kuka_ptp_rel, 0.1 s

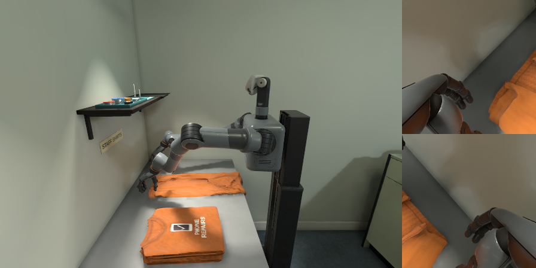R joints 46 36 -33 70 50 -62 5, 726 -227 105, -5 -2 -100, 93 36 -6, 50, tips 17 14 124, 27 80 125, 6 80 125, -16 80 121. L joints 97 37 -125 86 59 -32 94, 678 69 85, -6 0 -100, -100 7 6, 49, tips 17 -14 123, 27 -80 124, 6 -80 125, -16 -80 121. Torso joints 685. Base. Camera 240 998 722, 12 -95 -29, -99 -13 -2

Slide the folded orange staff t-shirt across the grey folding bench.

R: PTP_REL {A1 0.01, A2 -0.02, A3 -0.03, A4 0.04, A5 -0.06, A6 -0.03, A7 0.07}
L: PTP_REL {A1 0.02, A2 0.15, A3 -0.02, A4 0.07, A5 0.00, A6 0.07, A7 -0.08}
L: GRIP(49.4)
